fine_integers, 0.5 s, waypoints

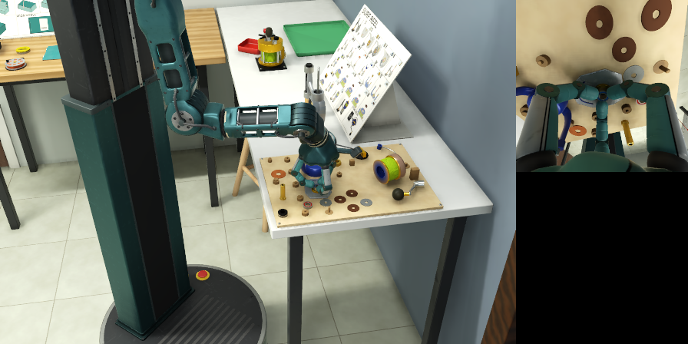R 353 203 17, 0 -1 -100, -13 -99 1, 15, tips 0 -15 136, 15 9 136, -13 8 136. Base. Camera 910 -818 883, -48 66 -57, 82 57 -3
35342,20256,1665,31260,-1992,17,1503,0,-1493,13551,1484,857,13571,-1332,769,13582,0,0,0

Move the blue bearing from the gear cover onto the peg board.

35151,20070,4096,31296,-1450,162,60,0,-1271,13427,1078,611,13344,-976,594,13360,-3,0,4
